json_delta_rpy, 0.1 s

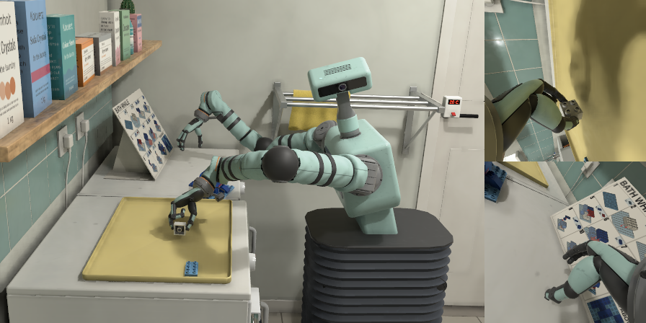R 640 -414 926, -1 0 -100, 86 51 -1, 64, tips 13 1 104, 18 78 105, 3 78 105. L 620 283 893, 6 70 -71, -100 8 0, 15, tips 13 -20 104, 13 -59 105, 6 -37 54. Base. Camera 497 1695 1527, -3 -95 -30, -100 2 4

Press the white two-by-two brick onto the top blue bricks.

{"left": {"position": {"x": 0.5, "y": -0.3, "z": 2.0}, "rotation": {"roll": -5.2, "pitch": 0.3, "yaw": 0.0}, "grip": 0.01}}
